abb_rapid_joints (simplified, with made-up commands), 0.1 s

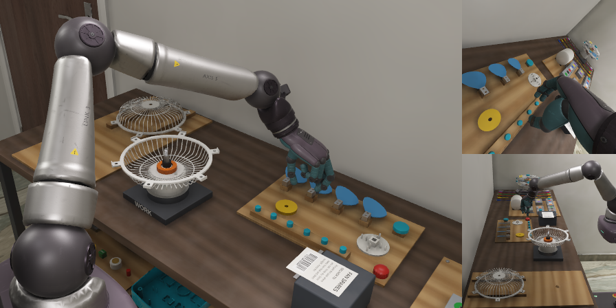R joints -38 48 -61 88 13 44 54, 607 -107 138, -1 0 -100, 38 -92 -1, 39, tips 15 20 125, 24 74 126, 6 73 126, -10 41 66, -21 39 60. Torso joints 636. Base. Camera -205 -542 751, 67 53 -52, 64 -77 3
MoveAbsJ [-37.6,48.3,-61.4,88.0,13.2,44.2,53.8], v10, fine, tool0;
g_MoveTo 39.0;
Set_thumb [14.9,19.7,124.6];
Set_index [23.6,74.0,125.5];
Set_middle [6.3,73.4,125.6];
Set_ring [-9.7,40.6,65.9];
Set_little [-21.4,39.4,59.7];
Set_torso [636.0];
Set_base [0.0,0.0,0.0];

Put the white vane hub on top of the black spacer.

MoveAbsJ [-24.5,48.5,-53.0,85.7,15.1,35.0,41.8], v600, fine, tool0;
g_MoveTo 39.2;
Set_thumb [15.0,19.3,124.6];
Set_ring [-9.8,40.6,65.4];
Set_little [-20.7,39.1,59.3];
Set_base [0.1,0.2,0.0];
